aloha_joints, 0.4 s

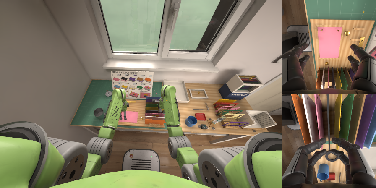R joints -6 -9 39 79 126 140 133, 469 -155 157, 0 0 -100, 100 -1 0, 12, tips 18 -14 146, 18 14 146, -18 14 146, -18 -14 147. L joints -6 -31 73 53 140 118 -34, 444 158 137, 0 0 -100, 100 -2 0, 114, tips 18 65 146, 18 -65 146, -18 -65 146, -18 65 146. Torso joints 830. Base. Head 2 55. Camera 105 3 886, 58 2 -82, 4 -100 0
[-0.108, -0.533, 1.283, 0.927, 2.451, 2.057, -0.601, 0.90, 0.018, 0.065, 0.146, 0.018, -0.065, 0.146, -0.018, -0.065, 0.146, -0.018, 0.065, 0.146, -0.111, -0.161, 0.689, 1.378, 2.194, 2.447, 2.320, 0.10, 0.018, -0.014, 0.146, 0.018, 0.014, 0.146, -0.018, 0.014, 0.146, -0.018, -0.014, 0.147, 0.830, 0.000, 0.000, 0.000, 0.042, 0.954]

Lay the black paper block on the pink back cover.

[-0.184, -0.722, 1.278, 1.183, 2.481, 1.871, -0.482, 0.90, 0.018, 0.066, 0.147, 0.018, -0.065, 0.146, -0.018, -0.065, 0.146, -0.018, 0.065, 0.146, -0.111, -0.131, 0.607, 1.378, 2.264, 2.350, 2.389, 0.09, 0.018, -0.014, 0.146, 0.018, 0.014, 0.147, -0.018, 0.014, 0.147, -0.018, -0.014, 0.147, 0.830, 0.000, 0.000, 0.000, 0.042, 0.954]
